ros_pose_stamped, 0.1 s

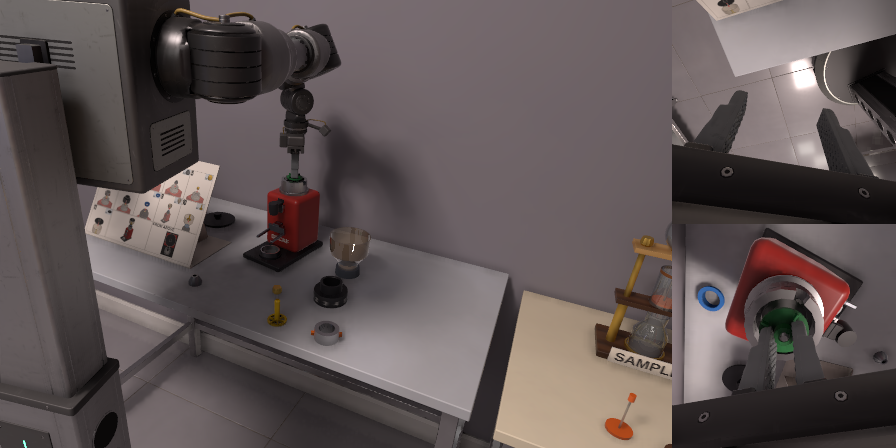R 657 -197 250, 0 0 -100, -95 -30 0, 16. L 401 331 346, 0 0 -100, -65 -76 0, 66. Base. Camera -619 -575 703, 89 17 -42, 22 -97 6
right_pose: {position: {x: 0.6567, y: -0.1972, z: 0.2498}, orientation: {x: -0.808, y: 0.590, z: 0.001, w: 0.001}}
right_gripper: {position: 0.0165}
left_pose: {position: {x: 0.4006, y: 0.3308, z: 0.3458}, orientation: {x: 0.938, y: -0.346, z: 0.001, w: 0.002}}
left_gripper: {position: 0.0665}
base: {forward: 0.0000, left: 0.0000, turn_left: 0.000}

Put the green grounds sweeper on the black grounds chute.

right_pose: {position: {x: 0.6569, y: -0.1970, z: 0.2437}, orientation: {x: -0.808, y: 0.590, z: 0.001, w: 0.001}}
right_gripper: {position: 0.0000}
left_pose: {position: {x: 0.4005, y: 0.3306, z: 0.3458}, orientation: {x: 0.938, y: -0.346, z: 0.001, w: 0.002}}
